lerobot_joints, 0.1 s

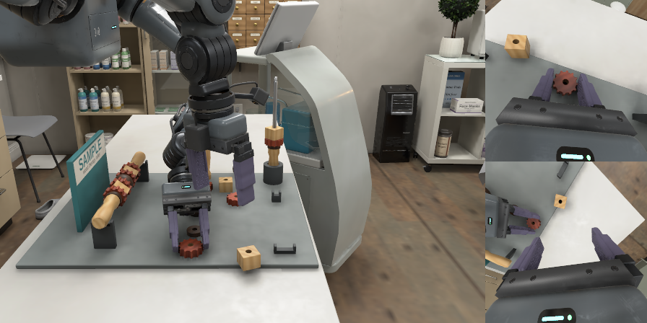R joints -32 111 17 130 -62 -1 -86, 358 -387 185, 9 0 -100, 71 -70 7, 94. L joints 56 -4 -111 86 -7 -26 -112, 292 -304 32, 14 -79 -60, -99 -17 0, 47. Torso joints 477. Camera 384 -1022 476, 1 93 -36, 100 -1 0
{"right_j1.pos": -32.1, "right_j2.pos": 111.4, "right_j3.pos": 16.8, "right_j4.pos": 129.6, "right_j5.pos": -61.9, "right_j6.pos": -0.7, "right_j7.pos": -86.0, "right_grip.pos": 100, "left_j1.pos": 56.0, "left_j2.pos": -4.1, "left_j3.pos": -111.4, "left_j4.pos": 85.5, "left_j5.pos": -7.3, "left_j6.pos": -25.7, "left_j7.pos": -112.3, "left_grip.pos": 50, "t1.pos": 477.4}

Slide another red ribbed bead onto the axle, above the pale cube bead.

{"right_j1.pos": -32.2, "right_j2.pos": 111.5, "right_j3.pos": 16.8, "right_j4.pos": 129.6, "right_j5.pos": -61.9, "right_j6.pos": -0.7, "right_j7.pos": -86.0, "right_grip.pos": 100, "left_j1.pos": 58.1, "left_j2.pos": -2.8, "left_j3.pos": -109.2, "left_j4.pos": 89.8, "left_j5.pos": -10.4, "left_j6.pos": -28.2, "left_j7.pos": -110.0, "left_grip.pos": 39, "t1.pos": 477.5}
